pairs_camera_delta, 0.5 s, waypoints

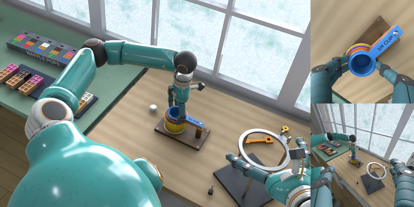R 233 103 728, -11 -40 91, 99 -15 6, 126, tips 0 -75 146, 12 74 147, -12 74 147. L 76 30 1239, -7 66 75, 20 74 -64, 59, tips 0 39 145, 12 -38 146, -12 -37 146. Base. Camera 988, 5 -70 -71

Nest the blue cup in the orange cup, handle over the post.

R: position x=+0 y=+0 z=+0 | L: position x=+1 y=-11 z=-11 rotation rx=+0.0 ry=+0.0 rz=-0.1 grip=+11 thumb thumb_x=+0 thumb_y=+7 thumb_z=+0 index index_x=+0 index_y=-7 index_z=+1 middle middle_x=+0 middle_y=-7 middle_z=+1 | base forward=+0 left=+0 turn_left=+0.0
